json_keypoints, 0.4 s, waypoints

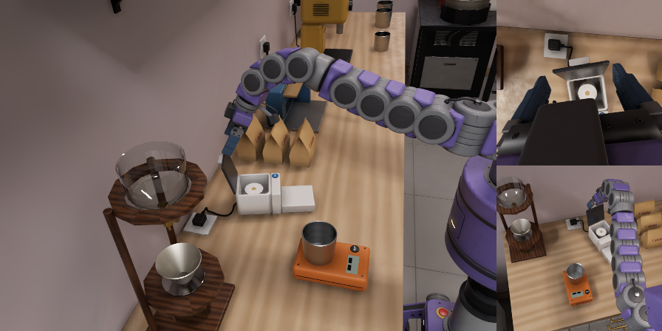R 819 65 251, 45 14 -88, 28 -96 -1, 94. Base. Camera 400 988 898, 30 -75 -59, -95 -31 -8
{"arm": {"points": [764.4, 47.8, 356.9, 802.5, 118.9, 251.5, 834.8, 10.1, 250.8]}, "base": [0.0, 0.0, 0.000]}

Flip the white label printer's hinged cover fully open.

{"arm": {"points": [711.5, 32.9, 378.6, 749.1, 103.5, 272.6, 781.2, -5.4, 272.3]}}
